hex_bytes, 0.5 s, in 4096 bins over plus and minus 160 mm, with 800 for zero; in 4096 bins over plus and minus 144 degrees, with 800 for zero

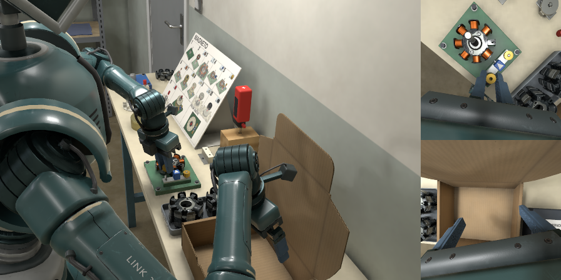R 117 571 638, 30 93 21, 56 0 -83, 110. L -103 644 994, 15 97 19, 76 0 -65, 19. Base. Camera 720, 1 49 87, 100 -3 0

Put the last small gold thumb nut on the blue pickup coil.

8008008008008008000007FA8048188047F7802EBA800800800
